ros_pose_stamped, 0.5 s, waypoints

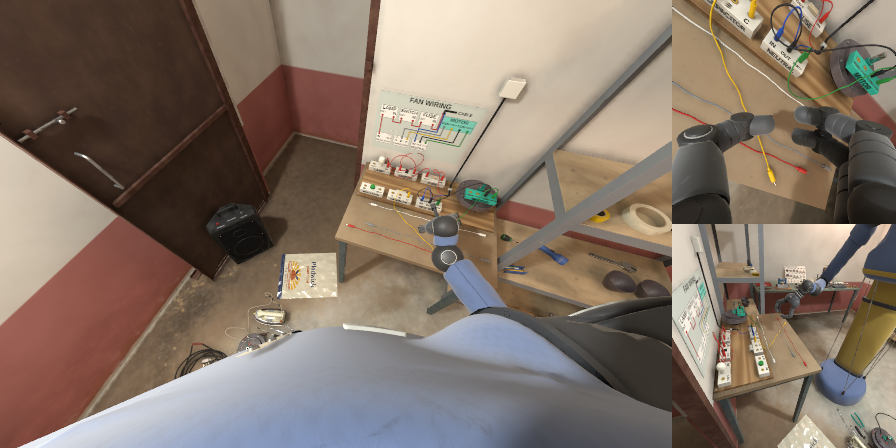R 596 -485 929, 51 -38 -77, -1 -90 44, 20, tips 0 -22 159, 15 21 160, -15 20 160. Base. Camera 122 -15 1735, 53 -4 -84, -8 -100 -1
pose: {position: {x: 0.5958, y: -0.4845, z: 0.9291}, orientation: {x: 0.939, y: 0.055, z: 0.259, w: 0.219}}
gripper: {position: 0.0204}
thumb: {thumb_x: 0.0000, thumb_y: -0.0221, thumb_z: 0.1586}
index: {index_x: 0.0152, index_y: 0.0210, index_z: 0.1600}
middle: {middle_x: -0.0152, middle_y: 0.0205, middle_z: 0.1596}
base: {forward: 0.0000, left: 0.0000, turn_left: 0.000}

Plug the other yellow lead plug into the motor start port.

pose: {position: {x: 0.5080, y: -0.5203, z: 0.8825}, orientation: {x: 0.977, y: 0.164, z: 0.052, w: 0.128}}
gripper: {position: 0.0207}
index: {index_x: 0.0152, index_y: 0.0207, index_z: 0.1599}
middle: {middle_x: -0.0152, middle_y: 0.0212, middle_z: 0.1599}
base: {forward: 0.0001, left: -0.0001, turn_left: 0.000}
